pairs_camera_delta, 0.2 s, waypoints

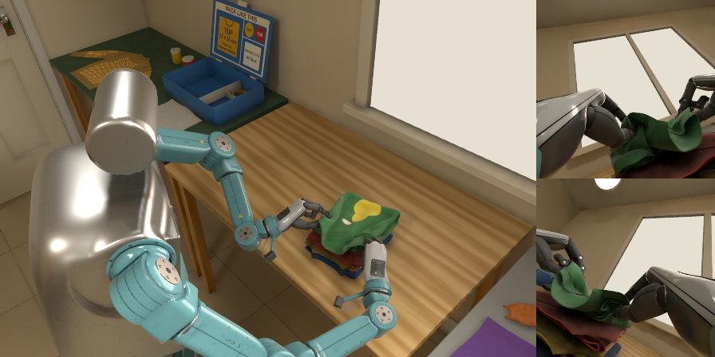R 258 169 1162, 4 -24 97, 17 -95 -25, 0, tips 16 36 126, 17 53 126, 6 45 63. L 161 110 1217, 95 20 25, -27 91 33, 0, tips 16 -38 123, 17 -55 124, 6 -45 63. Base. Camera 989, -7 -77 -64

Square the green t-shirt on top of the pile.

R: position x=+0 y=+0 z=+0 rotation rx=+0.3 ry=-0.3 rz=+0.3 grip=+1 thumb thumb_x=+0 thumb_y=+16 thumb_z=-5 index index_x=+2 index_y=-14 index_z=-4 middle middle_x=+0 middle_y=+0 middle_z=+0 | L: position x=+0 y=+1 z=+0 rotation rx=+0.0 ry=+0.0 rz=+0.1 grip=+1 thumb thumb_x=+0 thumb_y=-5 thumb_z=-1 index index_x=+1 index_y=+5 index_z=-2 middle middle_x=+0 middle_y=+0 middle_z=+0 | base forward=+0 left=+0 turn_left=+0.0
